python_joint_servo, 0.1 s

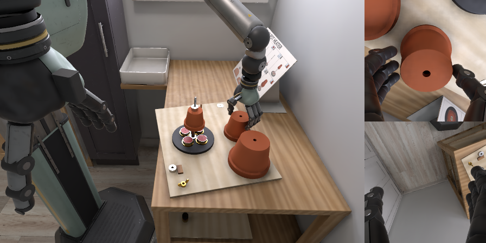R joints 149 57 -126 135 -80 32 72, 375 -279 409, 0 0 -100, 0 100 0, 126, tips 0 -75 145, 23 74 147, 0 74 147, -23 74 147. L joints 89 32 -120 70 -60 9 98, 610 287 95, 0 0 -100, -84 54 0, 80, tips 0 49 145, 23 -49 147, 0 -48 147, -23 -48 147. Torso joints 907. Base. Camera 587 -430 642, -22 73 -64, 95 30 1
right.servo_j([2.599, 0.988, -2.204, 2.364, -1.399, 0.553, 1.249])
right.gripper.move(0.126)
right.move_thumb(0.000, -0.075, 0.145)
right.move_index(0.023, 0.074, 0.147)
right.move_middle(0.000, 0.074, 0.147)
right.move_ring(-0.023, 0.074, 0.147)
left.servo_j([1.548, 0.559, -2.098, 1.217, -1.051, 0.163, 1.710])
left.gripper.move(0.080)
left.move_thumb(0.000, 0.049, 0.145)
left.move_index(0.023, -0.049, 0.147)
left.move_middle(0.000, -0.048, 0.147)
left.move_ring(-0.023, -0.048, 0.147)
torso.move(0.907)
base.move(0.000, 0.000, 0.000)

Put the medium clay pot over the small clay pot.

right.servo_j([2.598, 0.987, -2.205, 2.362, -1.398, 0.552, 1.248])
left.servo_j([1.537, 0.555, -2.099, 1.205, -1.044, 0.162, 1.706])
left.gripper.move(0.060)
left.move_thumb(0.000, 0.048, 0.145)
left.move_index(0.023, -0.038, 0.147)
left.move_middle(0.000, -0.037, 0.147)
left.move_ring(-0.023, -0.037, 0.147)
